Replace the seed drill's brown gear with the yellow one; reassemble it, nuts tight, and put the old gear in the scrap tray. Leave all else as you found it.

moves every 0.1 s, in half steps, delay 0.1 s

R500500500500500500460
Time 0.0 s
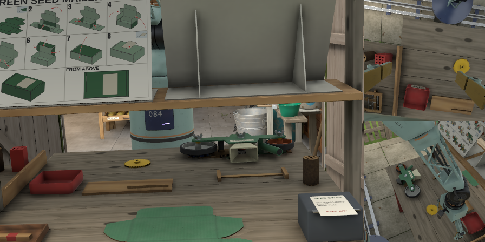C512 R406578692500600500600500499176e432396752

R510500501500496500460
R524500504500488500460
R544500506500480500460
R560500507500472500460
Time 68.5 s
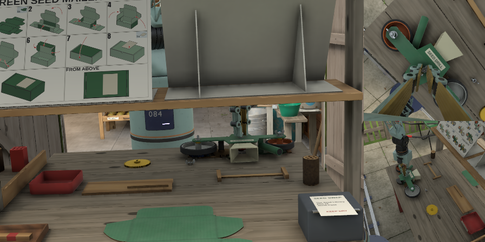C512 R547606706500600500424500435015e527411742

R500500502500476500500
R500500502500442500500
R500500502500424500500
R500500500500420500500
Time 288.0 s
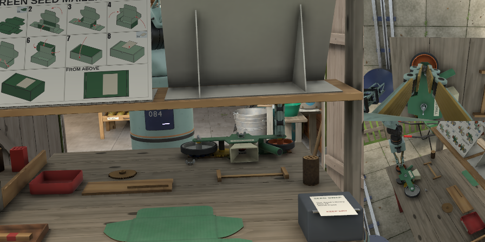C512 R581606705500600500478500402015e547417748

R500502500500580500500
R500502500500556500500
R500500500500522500500
hold
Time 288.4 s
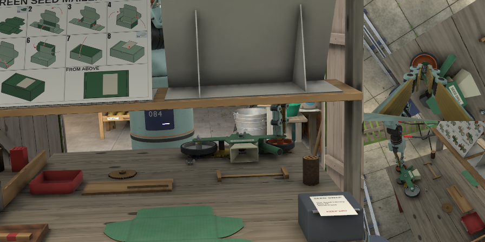C512 R581606705500600500435500424015e547417748

hold
R500500500500494500526
R500500500500486500500
R500500500500474500500
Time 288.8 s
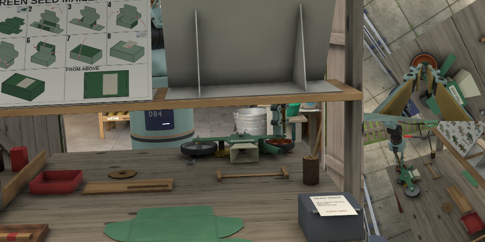C512 R581606705500600500438500422016e547417748

R500500500500462500500
R500500500500444500500
R500500500500428500500
R500500500500422500500
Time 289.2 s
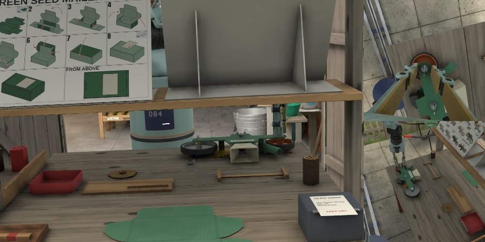C512 R581606705500600500469500405041e547417748

R500500500500424500500
R500500500500424500500
R500500500500422500500
R500500500500422500500
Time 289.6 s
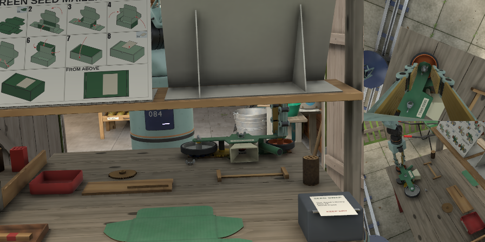C512 R581606705500600500528500404041e547417748

R500502500500422500500
R500502500500422500500
R500500500500422500500
R500498500500422500500
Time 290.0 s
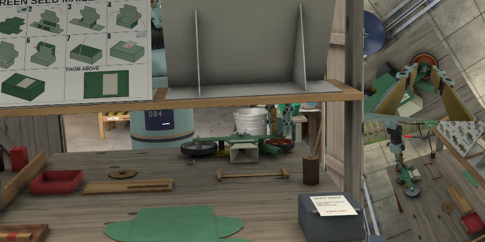C512 R581606705500600500578500437041e547417748

R500500500500422500500
R500500500500424500500
R500500500500424500500
R500500500500422500500
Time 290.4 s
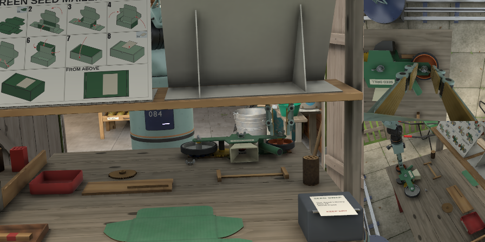C512 R581606705500600500600500492041e547417748

R500500500500422500500
R500500500500422500500
R500500500500422500500
R500500500500422500500
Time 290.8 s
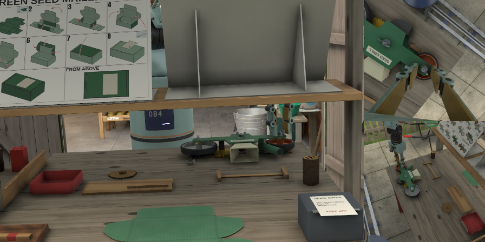C512 R581606705500600500586500551041e547417748

R500500500500422500500
R500500500500422500500
R500502500500422500500
R500500500498422500500
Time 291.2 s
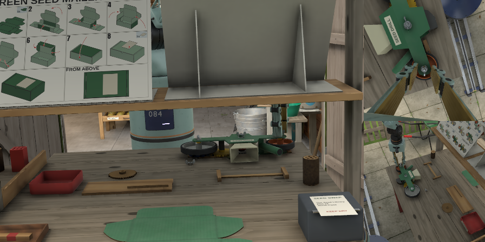C512 R581606705500600500542500591041e547417748

R500500500498424500500
R500500500500424500500
R500500500500422500500
R500500500500422500500
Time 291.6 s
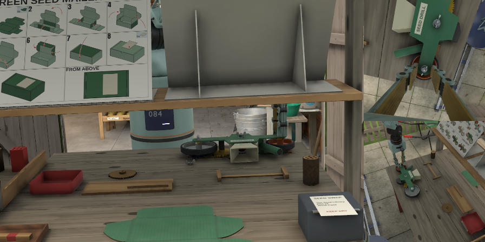C512 R581606705500600500483500599041e547417748

R500500500500422500500
R500500500500424500500
R500500500500422500500
R500500500500422500500
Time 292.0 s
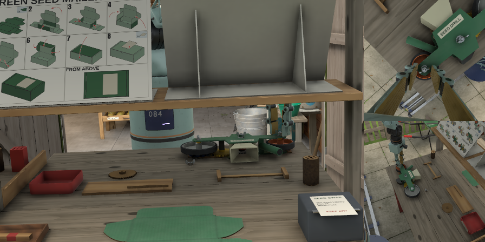C512 R581606705500600500430500572041e547417748

R500500500500422500500
R500500500500422500500
R500500500500424500500
R500500500500424500500
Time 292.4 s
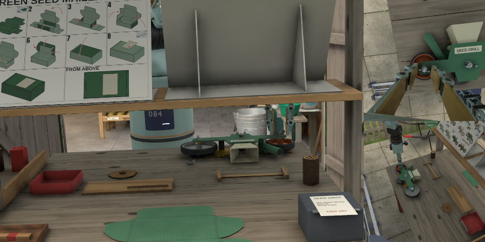C512 R581606705500600500402500519041e547417748

R500500500500422500500
R500500500500422500500
R500500500500432500500
R500500500500462500500
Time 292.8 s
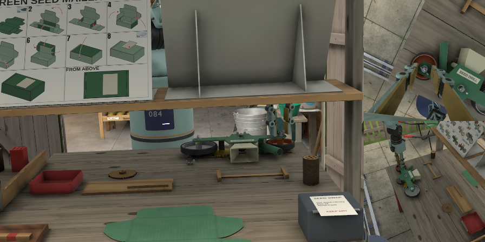C512 R581606705500600500408500461041e547417748

R500500500
hold
hold
R500500500500500500460
hold
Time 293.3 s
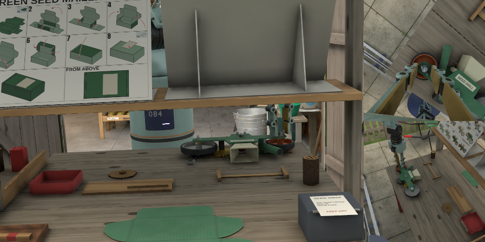C512 R581606705500600500413500452041e547417748

hold
hold
hold
hold
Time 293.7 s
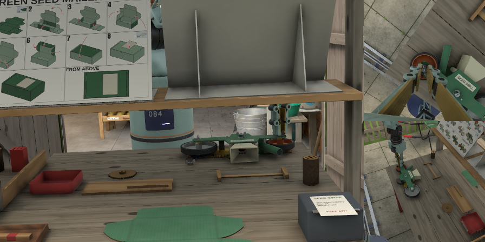C512 R581606705500600500413500451015e547417748

R500500500500510500500
R500500500500540500500
R500500500500566500500
R500500500500576500500
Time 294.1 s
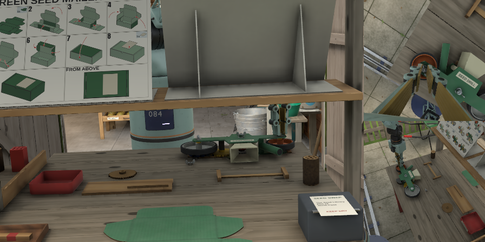C512 R581606705500600500407500464015e547417748

R500500500500576500500
R500500500500576500500
R500500500500576500500
R500500500500576500500
